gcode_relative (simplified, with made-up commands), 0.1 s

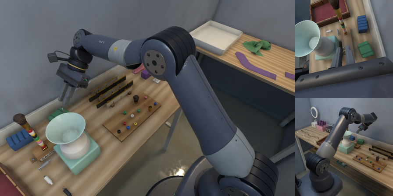R 671 91 195, 0 66 -75, 100 0 0, 12. Base. Camera 225 267 659, 33 -59 -73, -82 -56 8

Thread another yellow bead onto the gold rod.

G91 G1 X-0.8 Y5.3 Z-2.3 A0.0 B0.0 C0.0 S8.0
